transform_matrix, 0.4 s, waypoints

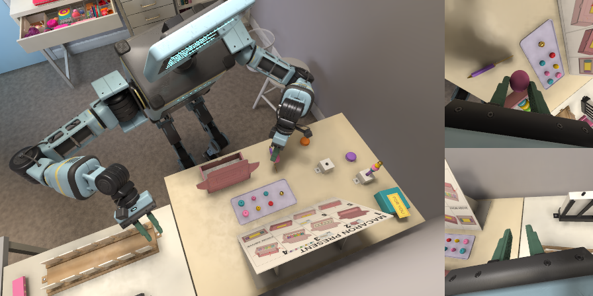R 531 -380 961, 73 1 -68, 0 -100 -2, 28. L 518 136 853, 17 -36 -92, 44 -80 40, 36. Base. Camera 800 -256 1752, -42 24 -87, 58 81 -6
right matrix: 0.679 0.001 0.734 0.531 -0.014 -1.000 0.014 -0.380 0.734 -0.020 -0.679 0.961; gripper: 0.028
left matrix: 0.881 0.440 0.172 0.518 0.473 -0.805 -0.359 0.136 -0.019 0.398 -0.917 0.853; gripper: 0.036
base: 0.000 0.000 0.000

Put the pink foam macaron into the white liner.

left matrix: 0.665 0.747 0.000 0.442 0.648 -0.577 -0.497 0.051 -0.371 0.331 -0.868 0.860
